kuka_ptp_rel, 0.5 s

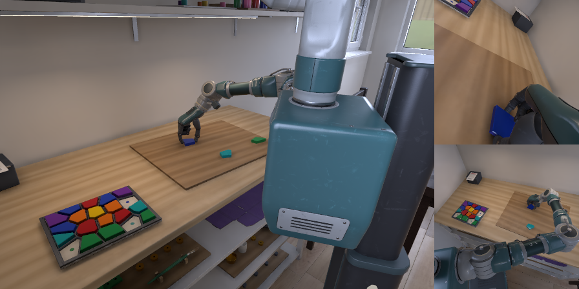R joints 56 87 -68 76 124 -55 -60, 475 -517 25, 0 1 -100, 82 57 1, 26, tips 15 18 125, 15 74 126, 7 43 74, -10 40 66, -21 39 59. Torso joints 602. Base. Camera 87 480 503, 23 -88 -42, -96 -27 2

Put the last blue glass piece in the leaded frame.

PTP_REL {A1 2.15, A2 1.54, A3 2.38, A4 4.26, A5 -3.38, A6 -2.34, A7 5.17}
GRIP(10.0)
SET_thumb({thumb_x 1.0, thumb_y 9.6, thumb_z -2.3})
SET_index({index_x 0.8, index_y -7.6, index_z -0.9})
SET_middle({middle_x 0.0, middle_y 0.2, middle_z -5.0})
SET_ring({ring_x 0.1, ring_y -0.1, ring_z -5.5})
SET_little({little_x 0.5, little_y 1.1, little_z -4.5})
